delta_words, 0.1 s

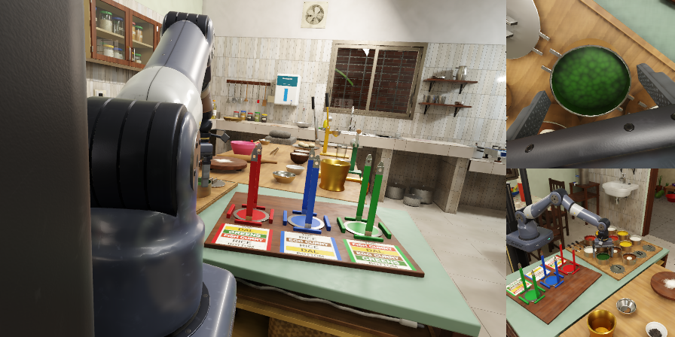R -160 253 928, -1 100 0, 55 0 -84, 110. Base. Camera 316, 2 22 98, 100 -9 0

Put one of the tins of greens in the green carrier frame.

R down 16 tipaway 0 B500500500
